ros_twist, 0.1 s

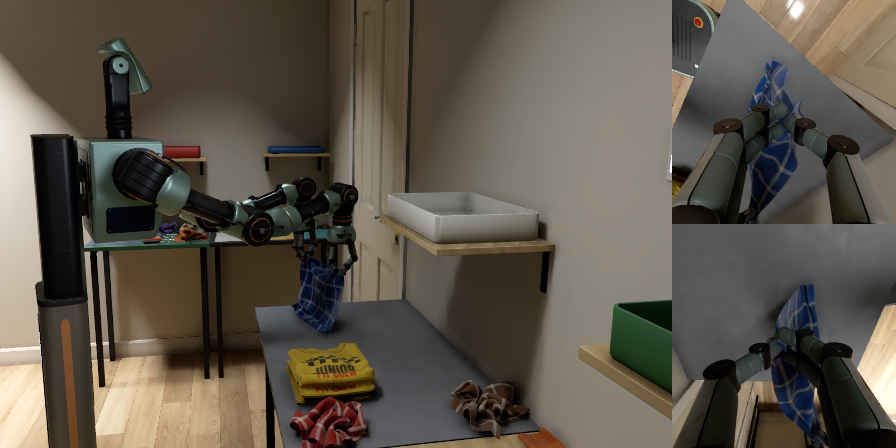R 658 -94 947, 0 5 -100, -98 19 1, 0, tips 0 -10 145, 12 1 145, -12 1 147. L 643 118 946, 1 -5 -100, 95 32 -1, 0, tips 0 8 146, 12 -4 146, -12 -5 147. Base. Camera -183 -1638 1413, 46 87 -18, 88 -47 1

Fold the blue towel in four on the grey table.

right_twist: {linear: {x: 0.059, y: -0.021, z: 0.109}, angular: {x: 0.06, y: -0.07, z: 0.00}}
right_gripper: {position: 0.000}
right_thumb: {thumb_x: 0.000, thumb_y: 0.000, thumb_z: 0.000}
right_index: {index_x: 0.000, index_y: 0.000, index_z: 0.000}
right_middle: {middle_x: 0.000, middle_y: 0.000, middle_z: 0.000}
left_twist: {linear: {x: 0.075, y: -0.022, z: 0.107}, angular: {x: 0.07, y: -0.09, z: -0.13}}
left_gripper: {position: 0.000}
left_thumb: {thumb_x: 0.000, thumb_y: 0.000, thumb_z: 0.000}
left_index: {index_x: 0.000, index_y: 0.000, index_z: 0.000}
left_middle: {middle_x: 0.000, middle_y: 0.000, middle_z: 0.000}
cmd_vel: {linear: {x: 0.000, y: 0.000}, angular: {z: 0.00}}
